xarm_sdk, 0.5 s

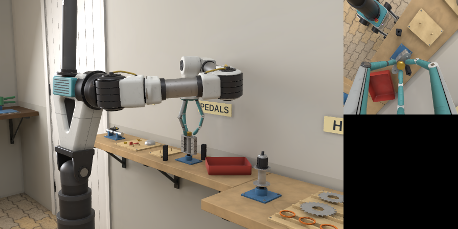R 493 -135 130, 0 0 -100, 100 9 0, 31, tips 0 -22 199, 19 11 199, -19 11 199. Camera -689 -1216 469, 70 70 -16, 71 -71 0
arm.set_servo_cartesian([493.1, -134.7, 130.3, -179.8, -0.2, 95.4])
arm.set_gripper_position(150)
arm.move_thumb(0.0, -21.7, 199.1)
arm.move_index(18.8, 11.0, 199.1)
arm.move_middle(-19.0, 11.1, 199.5)

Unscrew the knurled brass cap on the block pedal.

arm.set_servo_cartesian([493.1, -134.7, 130.9, -179.9, -0.1, 22.2])
arm.set_gripper_position(152)
arm.move_thumb(0.0, -22.7, 199.0)
arm.move_index(18.7, 11.1, 199.1)
arm.move_middle(-18.8, 11.2, 199.4)
